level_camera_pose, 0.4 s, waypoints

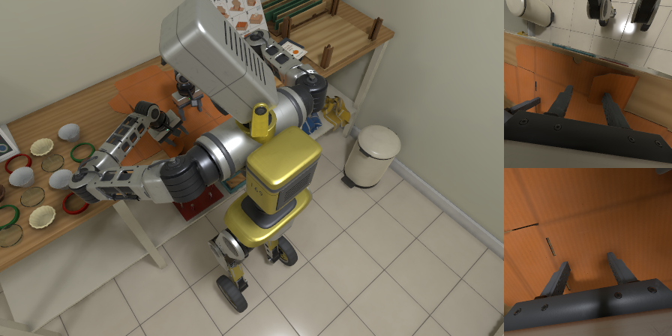R -234 992 918, 0 100 0, -78 0 -63, 69. L -260 963 766, 29 92 24, -72 38 -58, 55. Base. Camera 1007, 1 84 55, 100 -2 0
R442748480500600500422500437069 L435741442529592524428538442055 B500500500

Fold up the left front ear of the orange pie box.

R442752479500600500422500437070 L429733437526594521427533440055
